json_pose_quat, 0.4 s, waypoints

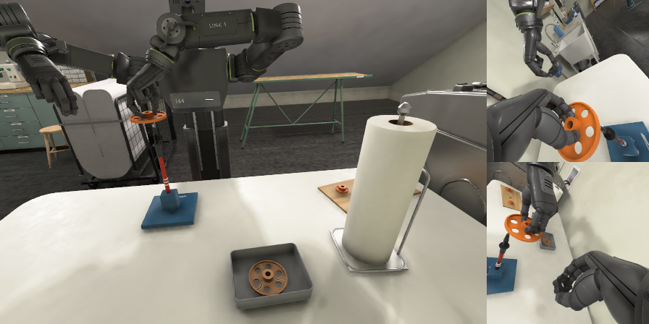R 510 -237 380, 0 0 -100, 64 76 0, 19, tips 13 23 105, 20 56 106, 5 53 105, -9 36 47, -18 35 43. L 450 -82 351, 0 0 -100, -49 87 0, 19, tips 13 -23 104, 20 -54 105, 5 -54 105, -9 -35 47, -18 -35 43. Base. Camera 1041 133 487, -89 4 -45, 7 100 -4
{"right": {"position": [0.510, -0.237, 0.380], "rotation": [0.002, 0.343, 0.939, -0.002], "gripper": 0.019, "thumb": [0.013, 0.023, 0.105], "index": [0.020, 0.056, 0.106], "middle": [0.005, 0.053, 0.105], "ring": [-0.009, 0.036, 0.047], "little": [-0.018, 0.035, 0.043]}, "left": {"position": [0.450, -0.082, 0.351], "rotation": [0.001, -0.254, 0.967, 0.000], "gripper": 0.019, "thumb": [0.013, -0.023, 0.104], "index": [0.020, -0.054, 0.105], "middle": [0.005, -0.054, 0.105], "ring": [-0.009, -0.035, 0.047], "little": [-0.018, -0.035, 0.043]}, "base": [0.000, 0.000, 0.000]}

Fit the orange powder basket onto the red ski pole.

{"right": {"position": [0.510, -0.237, 0.381], "gripper": 0.003, "thumb": [0.014, 0.033, 0.103], "index": [0.018, 0.047, 0.103], "middle": [0.006, 0.052, 0.105]}, "left": {"position": [0.420, -0.088, 0.321], "rotation": [0.002, -0.254, 0.967, 0.001], "gripper": 0.004, "thumb": [0.014, -0.037, 0.101], "index": [0.019, -0.047, 0.103], "middle": [0.005, -0.047, 0.102]}}
